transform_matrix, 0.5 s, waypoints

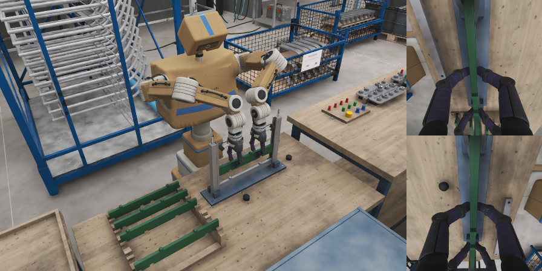R 406 -68 881, -1 0 -100, -100 2 1, 6, tips 0 -13 145, 0 10 146. L 409 63 879, -2 0 -100, 100 -2 -2, 6, tips 0 11 145, 0 -12 146. Base. Camera 1247 -713 1779, -71 41 -57, 53 85 -5
right matrix: -0.025 -1.000 -0.013 0.406 -1.000 0.025 -0.001 -0.068 0.001 0.013 -1.000 0.881; gripper: 0.006; thumb: 0.000 -0.013 0.145; index: 0.000 0.010 0.146
left matrix: 0.022 1.000 -0.019 0.409 1.000 -0.022 0.000 0.063 0.000 -0.019 -1.000 0.879; gripper: 0.006; thumb: 0.000 0.011 0.145; index: 0.000 -0.012 0.146
base: 0.000 0.000 0.000

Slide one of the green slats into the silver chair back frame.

right matrix: -0.027 -1.000 -0.008 0.405 -1.000 0.027 -0.004 -0.069 0.004 0.008 -1.000 0.832; gripper: 0.000; thumb: 0.000 0.005 0.136; index: 0.000 -0.013 0.135
left matrix: 0.022 1.000 -0.015 0.409 1.000 -0.022 0.001 0.063 0.001 -0.015 -1.000 0.833; gripper: 0.000; thumb: 0.000 -0.004 0.138; index: 0.000 0.014 0.132
